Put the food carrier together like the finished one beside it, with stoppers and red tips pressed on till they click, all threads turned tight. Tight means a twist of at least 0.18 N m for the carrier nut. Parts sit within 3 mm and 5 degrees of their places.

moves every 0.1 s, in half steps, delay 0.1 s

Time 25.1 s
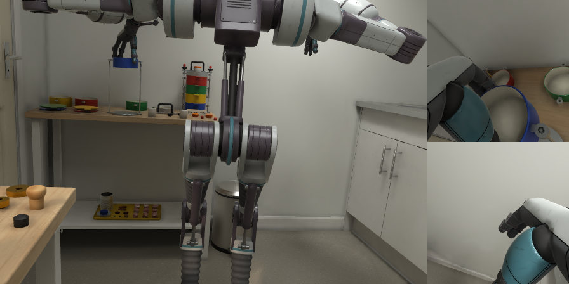C512 R622467710500600501500499600119t521486652i530630654m506630655e682464599 L392496684496600500575503433116t521513652i530376655m506378655e343447575

hold
L500524500
L500550500500500502500
L498568500
L498572502
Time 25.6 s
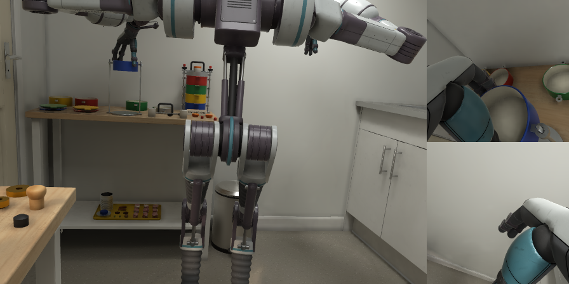C512 R622467710500600501500499600119t521486652i530630654m506630655e682464599 L392503684495600500574503433116t521513652i530376655m506378655e343449575

L500574500
L500576500
L500576500500500500500
L500576500
L500574500500500502500e504528511
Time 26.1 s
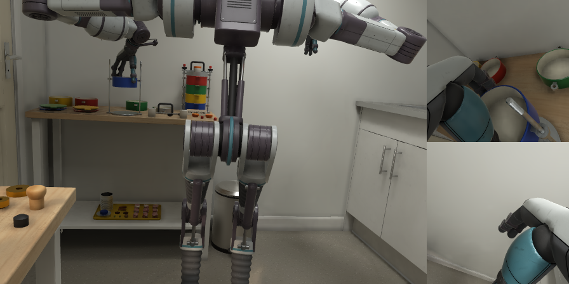C512 R622467710500600501500499600119t521486652i530630654m506630655e682464599 L392522685495600499575503433116t521513652i530376655m506378655e344454576

L500574500e504528511
L500574500e504530509
L500576500e506532512
L500570500
L500562502500500502500
